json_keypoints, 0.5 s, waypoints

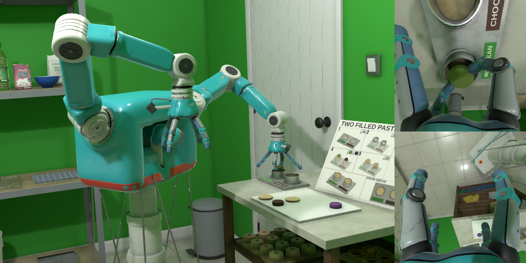R 353 -226 304, 0 0 -100, 0 100 0, 126, tips 0 -73 123, 72 0 123, 0 72 123, -72 0 123. L 273 591 50, 0 0 -100, 10 -99 0, 35, tips 0 25 111, 94 0 111, 0 -23 111, -94 0 111. Base. Camera 1106 -1320 531, -54 83 -14, 84 54 -5
{"right": {"points": [353.4, -225.8, 423.6, 353.3, -298.8, 303.6, 353.3, -152.7, 303.6], "thumb": [0.0, -72.6, 123.2], "index": [72.4, 0.0, 123.3], "middle": [0.0, 72.4, 123.3], "ring": [-72.4, 0.0, 123.3]}, "left": {"points": [272.8, 590.1, 170.4, 275.4, 563.5, 50.2, 269.9, 617.8, 50.5], "thumb": [0.0, 25.3, 111.3], "index": [93.7, 0.0, 110.9], "middle": [0.0, -22.6, 110.5], "ring": [-93.8, 0.0, 110.8]}, "base": [0.0, 0.0, 0.000]}

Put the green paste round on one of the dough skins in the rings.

{"right": {"points": [353.5, -225.9, 423.5, 353.4, -298.9, 303.5, 353.4, -152.8, 303.5]}, "left": {"points": [272.7, 589.6, 165.3, 275.2, 564.3, 45.2, 269.9, 616.2, 45.5], "thumb": [0.0, 24.3, 110.9], "index": [94.3, 0.0, 110.4], "middle": [0.0, -21.9, 110.3], "ring": [-94.1, 0.0, 110.6]}}
